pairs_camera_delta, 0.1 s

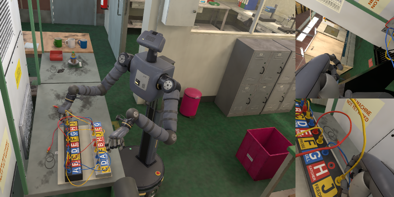R -564 157 1709, 0 88 47, -58 38 -72, 7, tips 18 31 106, 18 63 108, 6 43 74, -10 40 65, -21 40 59. L -175 282 1309, -4 100 1, 68 2 73, 35, tips 15 -12 111, 15 -81 112, 7 -44 74, -10 -40 66, -21 -39 59. Base. Camera 1237, 14 -82 -55

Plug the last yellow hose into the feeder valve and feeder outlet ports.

R: position x=+0 y=+0 z=+0 rotation rx=-0.1 ry=+0.0 rz=-0.2 grip=-1 thumb thumb_x=+0 thumb_y=+2 thumb_z=+0 index index_x=+0 index_y=-2 index_z=+0 middle middle_x=+0 middle_y=+0 middle_z=+0 ring ring_x=+0 ring_y=+0 ring_z=+0 little little_x=+0 little_y=-1 little_z=+1 | L: position x=+0 y=+0 z=+0 grip=+1 thumb thumb_x=+0 thumb_y=+1 thumb_z=+0 index index_x=+0 index_y=+0 index_z=+0 middle middle_x=+0 middle_y=+0 middle_z=+0 ring ring_x=+0 ring_y=+0 ring_z=+0 little little_x=+0 little_y=+0 little_z=+0 | base forward=+0 left=+0 turn_left=+0.0
